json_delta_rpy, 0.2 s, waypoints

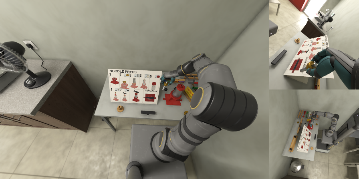R 405 -26 277, 0 0 -100, 28 96 0, 20, tips 13 22 104, 17 56 105, 3 55 105. Base. Head 3 54. Camera 12 162 737, 59 3 -81, 5 -100 0

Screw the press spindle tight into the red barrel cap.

{"arm": {"position": {"x": 18.6, "y": -67.7, "z": 17.3}, "rotation": {"roll": -0.3, "pitch": -0.1, "yaw": -3.1}, "grip": 0.07, "thumb": {"thumb_x": 1.9, "thumb_y": 20.9, "thumb_z": -7.0}, "index": {"index_x": -0.1, "index_y": -12.2, "index_z": -3.8}, "middle": {"middle_x": 1.0, "middle_y": -8.4, "middle_z": -3.0}}, "head": {"pan": -0.1, "tilt": -0.1}}
